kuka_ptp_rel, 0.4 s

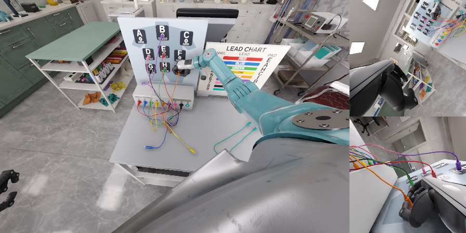R joints 51 40 -14 52 86 -57 -82, 658 -426 180, 51 0 -86, 57 74 34, 3, tips 20 35 105, 20 61 108, 6 46 63. L joints -9 21 29 128 63 -61 -45, 429 338 182, 55 -6 -83, -71 50 -50, 13, tips 18 -27 107, 17 -67 108, 7 -43 74. Torso joints 348. Base. Head -33 52. Camera 117 -42 597, 51 -34 -79, -55 -84 0

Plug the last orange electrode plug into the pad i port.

R: PTP_REL {A1 -1.36, A2 1.49, A3 0.35, A4 3.60, A5 -0.12, A6 -0.42, A7 2.62}
R: GRIP(13.0)
R: SET_thumb({thumb_x -2.5, thumb_y -8.6, thumb_z 1.6})
R: SET_index({index_x -2.6, index_y 7.5, index_z -0.3})
R: SET_middle({middle_x 0.0, middle_y -1.0, middle_z 4.9})
L: PTP_REL {A1 -0.07, A2 -0.03, A3 0.02, A4 0.13, A5 -0.03, A6 -0.01, A7 0.04}
L: GRIP(12.5)
